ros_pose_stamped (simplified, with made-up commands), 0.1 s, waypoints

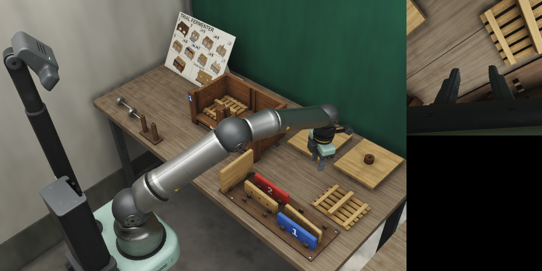R 668 -223 126, 0 5 -100, -47 -88 -5, 41. Base. Camera -275 -809 1234, 45 60 -66, 74 -66 -9
pose: {position: {x: 0.6684, y: -0.2229, z: 0.1263}, orientation: {x: -0.969, y: 0.245, z: 0.007, w: 0.026}}
gripper: {position: 0.0414}
base: {forward: 0.0000, left: 0.0000, turn_left: 0.000}

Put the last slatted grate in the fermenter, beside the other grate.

pose: {position: {x: 0.6577, y: -0.2863, z: 0.1078}, orientation: {x: -0.991, y: 0.133, z: 0.000, w: 0.014}}
gripper: {position: 0.0444}
base: {forward: -0.0001, left: 0.0002, turn_left: 0.000}
